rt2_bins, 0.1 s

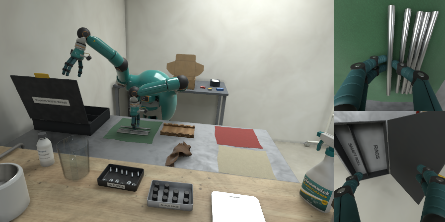R 590 -344 360, 25 -25 -93, 97 1 26, 120, tips 0 -69 145, 12 68 147, -12 68 146. L 508 -1 19, 0 0 -100, 100 2 0, 8, tips 0 13 145, 12 -13 146, -12 -12 146. Base. Camera 1723 395 621, -92 -15 -36, -17 99 3

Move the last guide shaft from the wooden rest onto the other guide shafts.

0 128 128 128 128 128 128 12 128 128 128 128 128 128 128 128 128 129 128 128 128 128 128 255 128 128 128 128 128 128 128 128 128 128 128 128
